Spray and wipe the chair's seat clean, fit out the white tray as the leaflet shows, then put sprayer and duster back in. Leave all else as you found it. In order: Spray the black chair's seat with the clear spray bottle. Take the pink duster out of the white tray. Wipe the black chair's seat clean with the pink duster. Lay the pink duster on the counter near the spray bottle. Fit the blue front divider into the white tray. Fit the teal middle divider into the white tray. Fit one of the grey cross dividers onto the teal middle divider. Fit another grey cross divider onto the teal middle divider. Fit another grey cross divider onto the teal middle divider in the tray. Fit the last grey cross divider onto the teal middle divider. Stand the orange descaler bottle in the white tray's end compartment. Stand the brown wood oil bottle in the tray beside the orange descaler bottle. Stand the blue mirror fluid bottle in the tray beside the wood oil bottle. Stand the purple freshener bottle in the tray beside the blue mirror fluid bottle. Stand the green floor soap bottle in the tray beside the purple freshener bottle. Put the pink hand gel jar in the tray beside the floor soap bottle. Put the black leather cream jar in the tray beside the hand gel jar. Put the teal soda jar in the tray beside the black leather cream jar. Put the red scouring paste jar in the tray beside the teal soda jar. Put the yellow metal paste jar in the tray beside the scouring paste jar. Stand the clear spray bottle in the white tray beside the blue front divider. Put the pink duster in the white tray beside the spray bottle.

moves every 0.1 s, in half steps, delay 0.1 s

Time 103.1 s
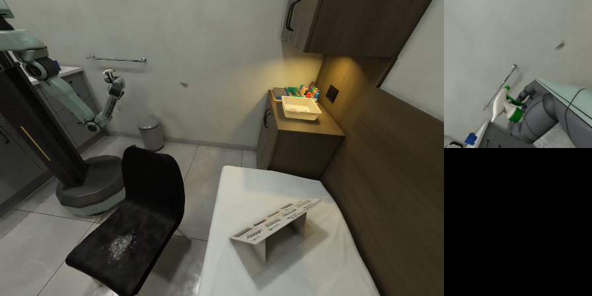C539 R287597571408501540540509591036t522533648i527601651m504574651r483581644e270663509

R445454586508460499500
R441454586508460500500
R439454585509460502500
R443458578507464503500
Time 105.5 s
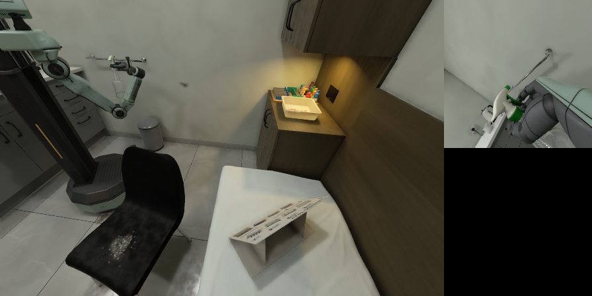C539 R287582605400500493493500600036t523533648i527602651m504574651r483581644e299652545

B546499490
B549499489
B552499491
B555500491
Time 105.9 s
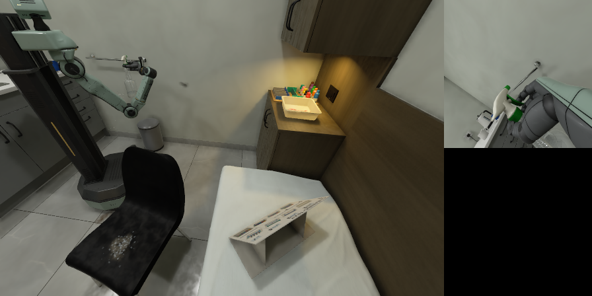C539 R310582610400500497497500600036t523533648i527602651m504574651r483580644e319652549

B558499489
B560499487
B562499488
B563499489
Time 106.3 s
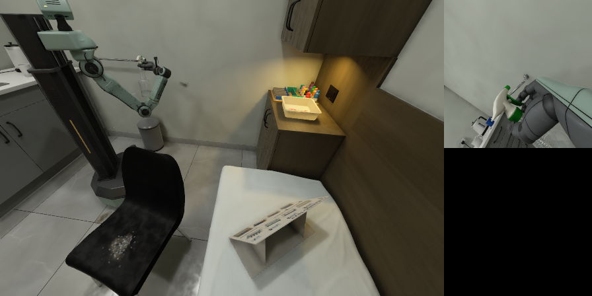C539 R338582616400500500500500600036t523533648i527602651m504574651r483580644e345652555

B564499488
B565499488
B566499487
B566499487
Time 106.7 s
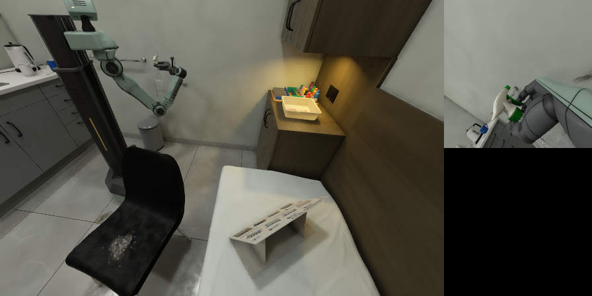C539 R369582621400500504504500600036t523533648i527602651m504574651r483580644e373652560

B566499487
B565499487
B564499488
B563499488
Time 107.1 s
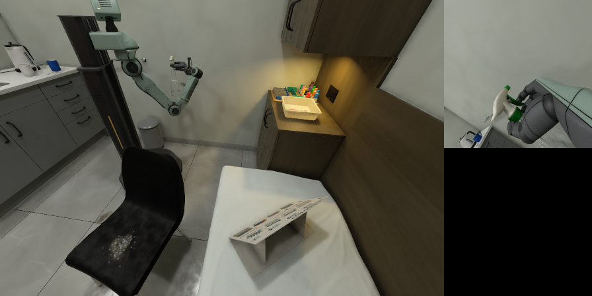C539 R402582625400500508508500600036t523533648i527602651m504574651r483580644e403652564

B562499488
B560499489
B558500490
B556500490
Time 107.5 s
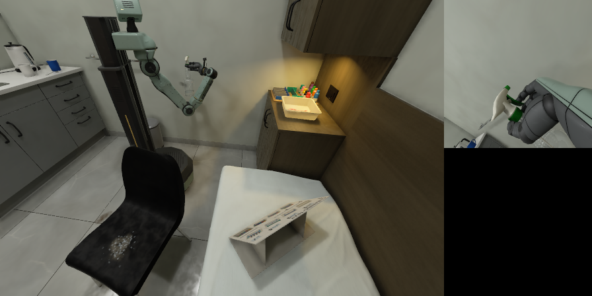C539 R432582628401500512512500599036t523533648i527602651m504574651r483580644e431652567

B552499488
B549499488
B546500492
B543500493
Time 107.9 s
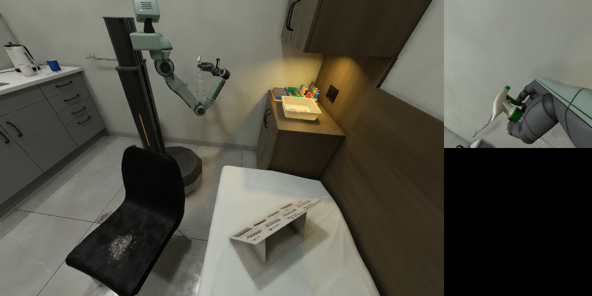C539 R457582629401500515515500599036t523533648i527602651m504574651r483580644e455652568

B539500492
B535500492
B530500493
B526500494
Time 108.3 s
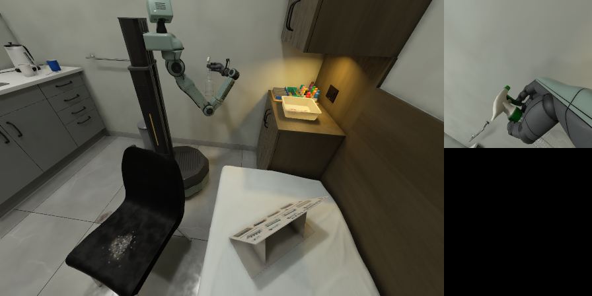C539 R476582630401500517517500599036t523533648i527602651m504574651r483580644e473652569

B522500495
B518500496
B513500497
B508500498
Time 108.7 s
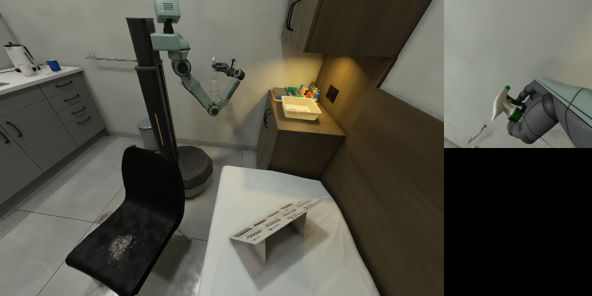C539 R486582630402500518518500598036t523533648i527602651m504574651r483580644e484652569

hold
hold
hold
hold
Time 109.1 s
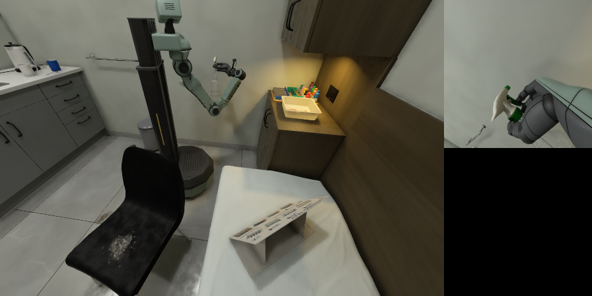C539 R487582630402500519519500598036t523533648i527602651m504574651r483580644e486652569

hold
hold
hold
R523498481500510498500
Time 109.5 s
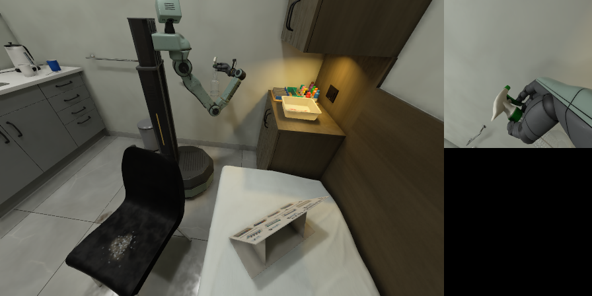C539 R487582630402500519519500598036t523533648i527602651m504574651r483580644e486652569

R550496462502522498500
R571492442504530497500
R582492430503538495500
R587492423503542495500
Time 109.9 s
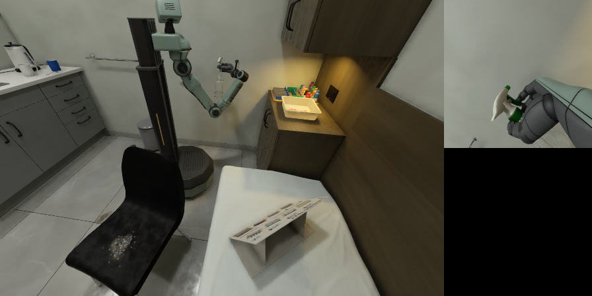C539 R499581621407501536536498593036t523533648i527602651m504574651r483580644e488652562

R585490419503544495500
R582488416501546494500
R577488410501546494500
R572488407501548494500
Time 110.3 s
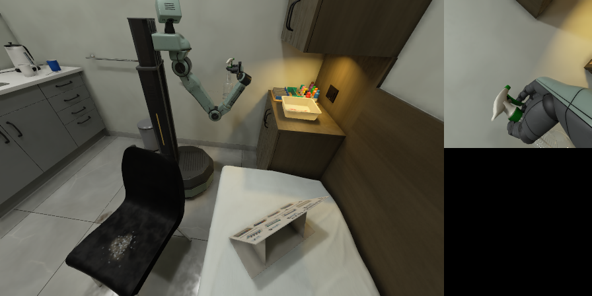C539 R519579604425504566566494575036t523533648i527602651m504574651r483580644e490652548

R570488406501550494500
R566488406499550494500
R564488405499550494500
R561486403499550494500
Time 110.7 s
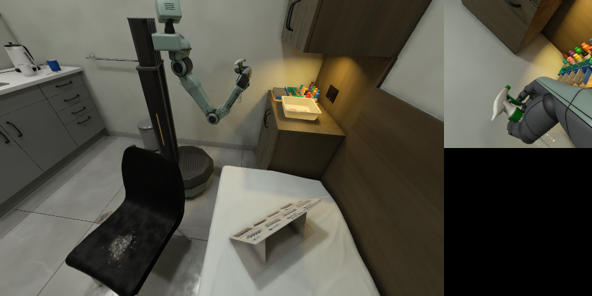C539 R535577584455507589589491545036t523533648i527602651m504574651r483580644e489651534

R559486403499552496500
R557486404499552496500
R557486404497552496500
R560486405497552496500
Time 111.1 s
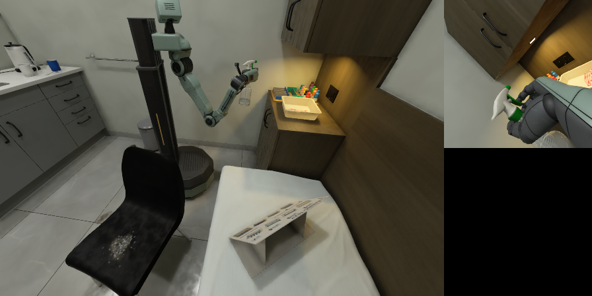C539 R550574563493509599599487508036t523533648i527602651m504574651r483580644e485651524

R560486407499550496500
R561486411499550496500
R565486413498550498500
R568486416498550498500
